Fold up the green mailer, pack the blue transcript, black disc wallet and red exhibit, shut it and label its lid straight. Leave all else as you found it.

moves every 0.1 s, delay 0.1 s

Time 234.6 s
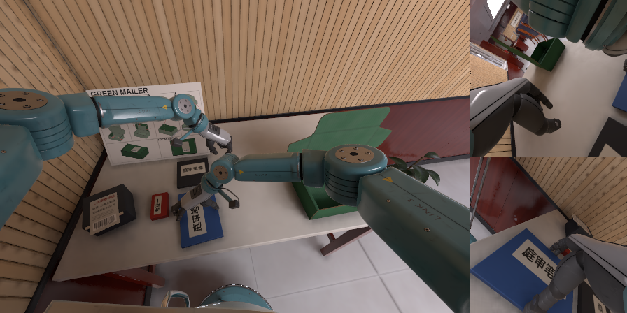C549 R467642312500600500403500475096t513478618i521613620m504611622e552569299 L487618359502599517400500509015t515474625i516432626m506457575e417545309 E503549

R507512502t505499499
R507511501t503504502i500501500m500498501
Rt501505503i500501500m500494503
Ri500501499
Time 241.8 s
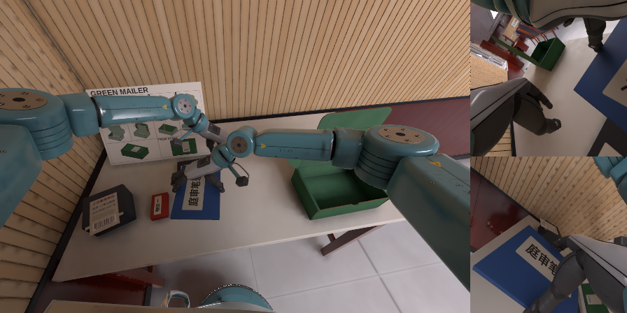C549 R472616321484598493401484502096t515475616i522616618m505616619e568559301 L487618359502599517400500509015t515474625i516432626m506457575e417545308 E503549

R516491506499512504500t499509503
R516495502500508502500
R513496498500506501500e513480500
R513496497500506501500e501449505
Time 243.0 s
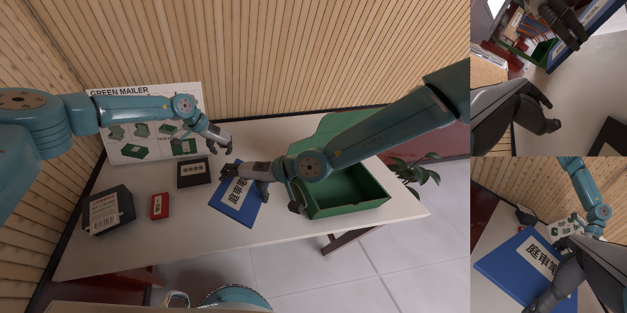C549 R508612316478597506413477544096t516475616i521616618m504616619e582516296 L487618359502599517400500509015t515474625i516432626m506457575e417545308 E503549

R553501485501512498500t498508503i500481506e568521464
R553503486501512498500e564525457
R552502489502513498500e558524449
R551501494502514499500e549522445
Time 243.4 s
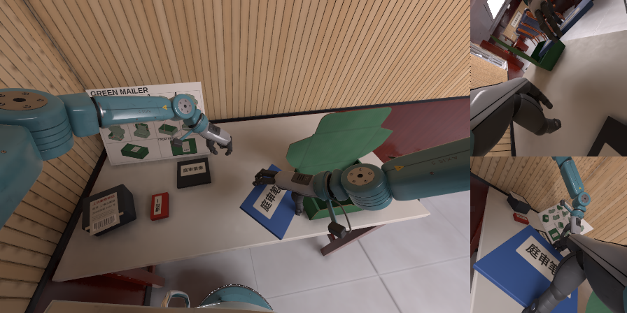C549 R534613310482597513424478562096t516475616i522616618m504616619e617527274 L487618359502599517400500509015t515474625i516432626m506457575e417545308 E503549

R551501498501514499500e538521444
R550501504501515499500e529519446
R548501510501517500500e522518450
R547501515501518500500e515518457
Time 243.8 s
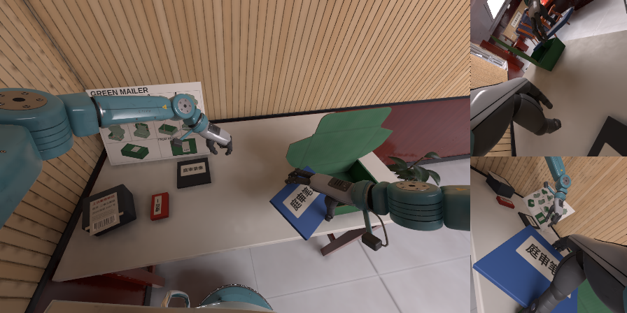C549 R556614311486597518441477577096t516475616i522616618m504616619e631536251 L487618359502599517400500509015t515474625i516432626m506457575e417545308 E503549

R547501518501519500500e510516464
R547501520501519500500e505514472
R546500521501519500500e502511480
R546500521501519500500i499480506m501493501e501507486
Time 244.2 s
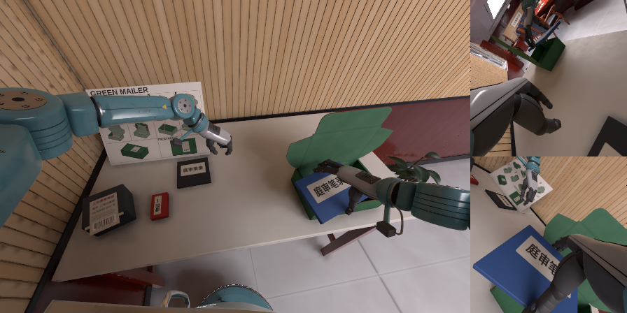C549 R574614318490597522461476589096t516475616i522616618m504616619e633541240 L487618359502599517400500509015t515474625i516432626m506457575e417545308 E503549

R546500521501519500500e500504492
R534500516501514500500
R515500507501507500500
R503499502
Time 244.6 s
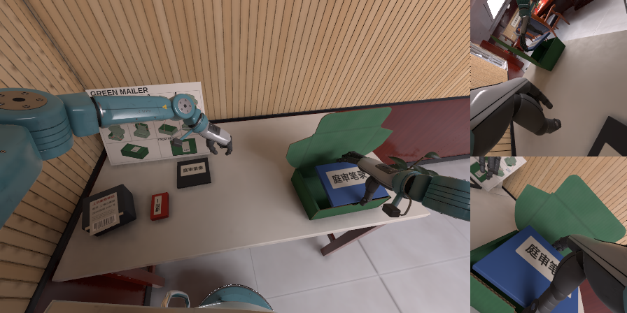C549 R591615326495597525483475595096t516475616i522616618m505616619e634543236 L487618359502599517400500509015t515474625i516432626m506457575e417545308 E503549

hold
hold
E490498
E465493
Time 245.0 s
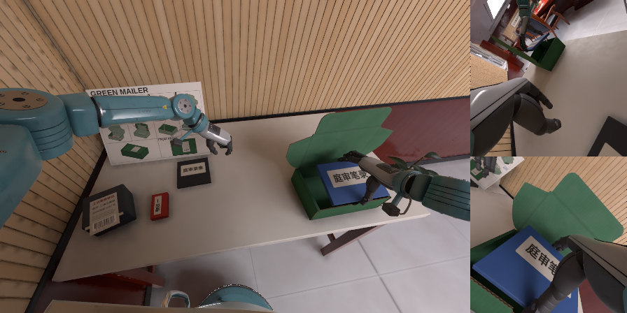C549 R591615326495597525484474595096t516475616i522616618m505616619e634543236 L487618359502599517400500509015t515474625i516432626m506457575e417545308 E503549

E432486
E402480
E384476
E384476
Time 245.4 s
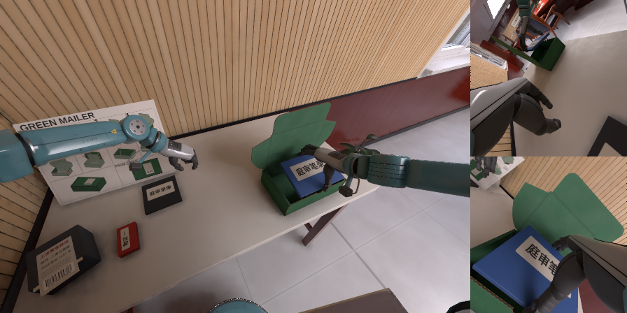C544 R550616353487597522450474583096t516475616i522616618m505616619e623545285 L441619345496599516404500472015t515474625i516432626m506457575e395547272 E481544

E401480
E434487
hold
hold
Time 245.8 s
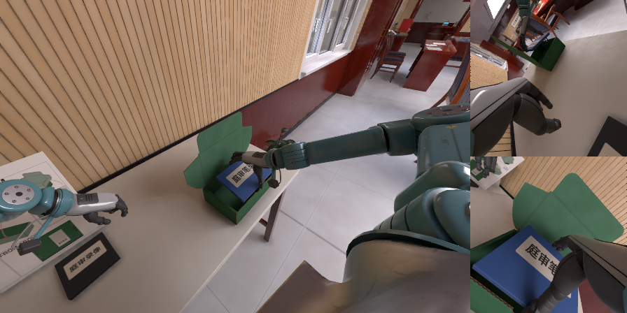C540 R507617362480597516425474561096t516475616i522616618m505616619e598546322 L407620319491599514419500441015t515474625i516432626m506457575e387548235 E462540

hold
hold
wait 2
R495503503
R490508506
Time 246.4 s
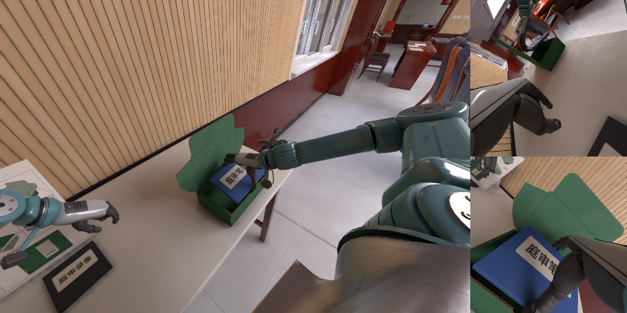C540 R503618363480597516424474559096t516475616i522616618m505616619e595546326 L405621317490599514421500439015t515474625i516432626m506457575e387548232 E460540

R490511507
R493512505
R496514503
R498516502
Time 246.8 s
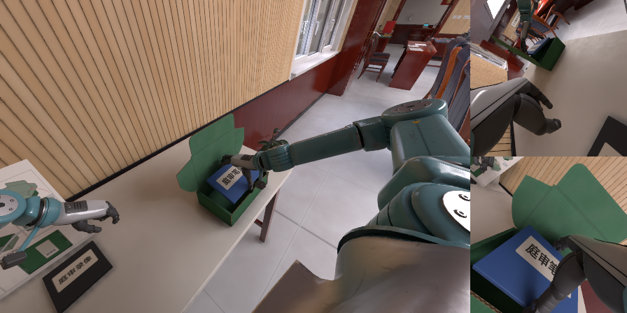C540 R500623365480597516424474559096t516475616i522616618m505616619e590547330 L405621317490599514421500439015t515474625i516432626m506457575e387548232 E460540

R499518501499500499500
R499521500498500497500
R499522500498500496500
R500523500498500497500
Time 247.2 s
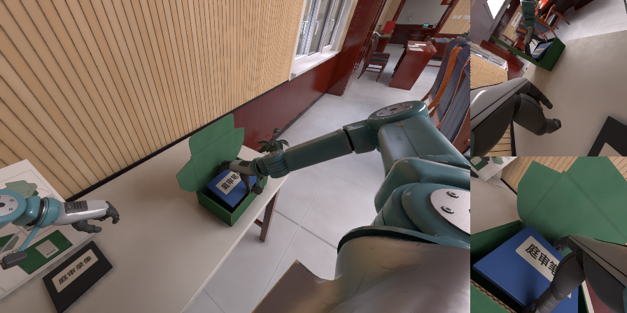C540 R499630365482597514423477560096t516475616i522616618m505616619e586549332 L405621317490599514421500439015t515474625i516432626m506457575e387548232 E460540

R500523500497500497500
R500521500497500497500
R500515500498500497500
R499510500499500497500
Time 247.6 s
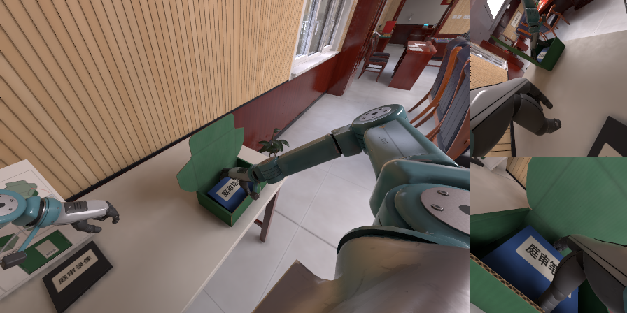C540 R499640365486599510422483560096t516475616i522616618m505616619e581553334 L405621317490599514421500439015t515474625i516432626m506457575e387548232 E460540

R500508500499500497500e490498505
R500507500498500498500
R500503501
hold
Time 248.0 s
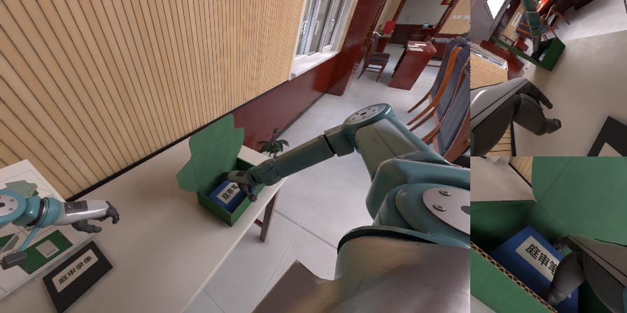C540 R499644366490599507422488561096t516475616i522616618m505616619e577553337 L405621317490599514421500439015t515474625i516432626m506457575e388548232 E460540

hold
R500499500500500500500
hold
R500500500
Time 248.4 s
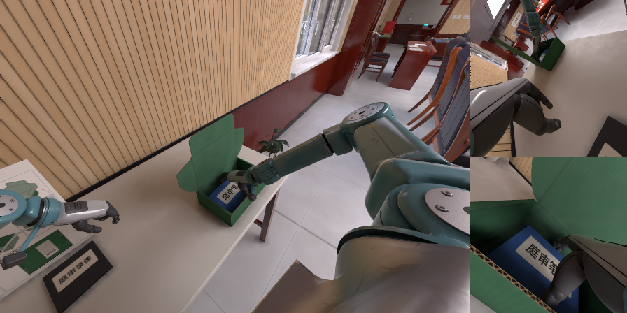C540 R499644366491599507421489561096t516475616i522616618m505616619e577552337 L405621317490599514421500439015t515474625i516432626m506457575e387548232 E460540

hold
Rt497505502i500488504m500496501
Rt500501500i500498501m500499500
Rt499499499i500501499m500501499
Rt500498499i500501499m500501499
Rt498497498i500501499m500502498
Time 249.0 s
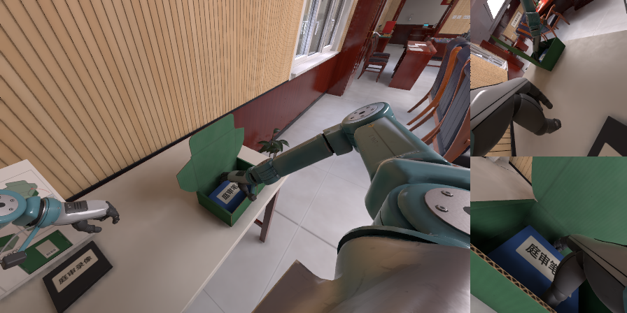C540 R499644365491599507422488561096t516475616i522618617m505617618e577553337 L405621317490599514421500439015t515474625i516432626m506457575e387548232 E460540

hold
R500498500501500501500t499497498
R500493500502500502500t501496497m500503498
R500489500503500503500t501499499i499494504m499502500
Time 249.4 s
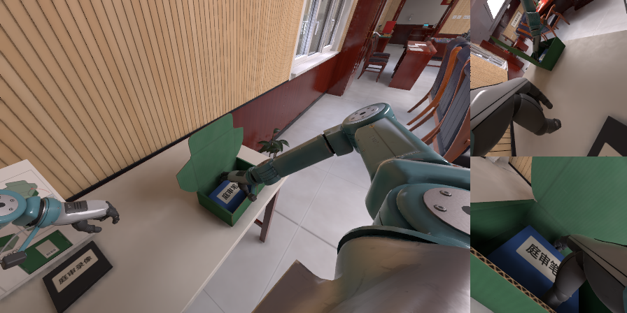C540 R499644365490599508422487561096t514474615i522619616m505618618e578553336 L405621317490599514421500439015t515474625i516432626m506457575e387548232 E460540

R500488500503500504500t501498498i499489507
R500489500502500503500t500496498i499486508m500502500
R499490500502500503500t500499500i500495502m500498501
R499492501502500502500t500508504i500495501m500494503
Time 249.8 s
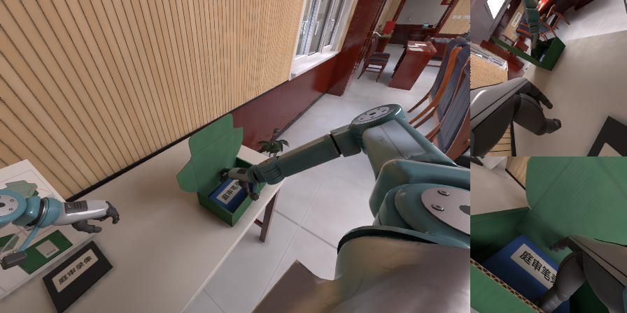C540 R499638366484598512423480560096t515472614i521607624m504618618e582552334 L405621317490599514421500439015t515474625i516432626m506457575e387548232 E460540

R499495500501500501500t500515507i500493501m500492503
Rt500518507i499490503m500492503
R500500500t500496498i500505498m500501500
Rt500497500i500503500m500498503
